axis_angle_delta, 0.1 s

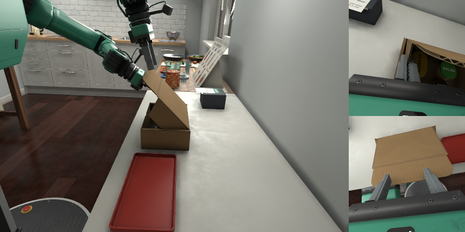R 558 49 254, 26 -4 -96, -14 -99 0, 70. L 593 143 125, 83 -8 -55, -5 -100 7, 2. Base. Camera 546 -657 383, 12 90 -41, 99 -11 4

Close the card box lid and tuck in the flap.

right position: 1.5 0.7 -1.5; rotation: 0.09 1.00 0.02 2.7
left position: 0.1 0.0 0.0; rotation: -0.15 -0.91 0.40 0.4; gripper: 0.4
base: 0.0 0.0 0.0
